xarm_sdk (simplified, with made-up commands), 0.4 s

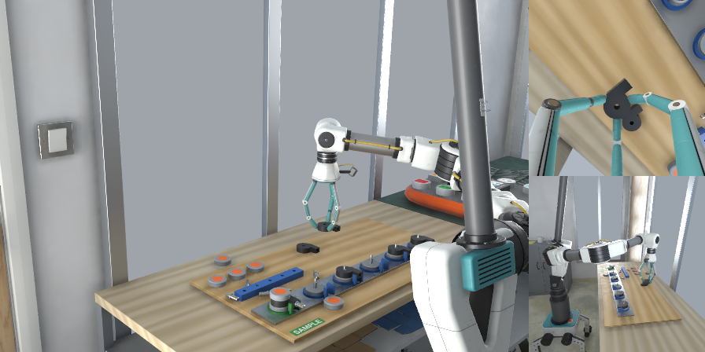R 727 -233 83, 0 0 -100, -43 90 0, 37, tips 0 -25 199, 22 13 199, -21 13 199. Base. Camera -555 967 742, 77 -58 -28, -60 -80 1
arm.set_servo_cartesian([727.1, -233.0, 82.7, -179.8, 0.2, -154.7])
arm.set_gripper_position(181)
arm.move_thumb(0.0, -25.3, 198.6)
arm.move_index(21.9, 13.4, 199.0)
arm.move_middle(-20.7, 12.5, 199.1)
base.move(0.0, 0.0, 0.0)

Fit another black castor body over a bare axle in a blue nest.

arm.set_servo_cartesian([623.9, -226.8, 93.9, -180.1, 0.0, -155.5])
arm.set_gripper_position(108)
arm.move_thumb(0.0, -13.6, 195.5)
arm.move_index(6.6, 4.2, 194.1)
arm.move_middle(-5.6, 2.8, 193.7)
base.move(0.0, -0.1, 0.0)
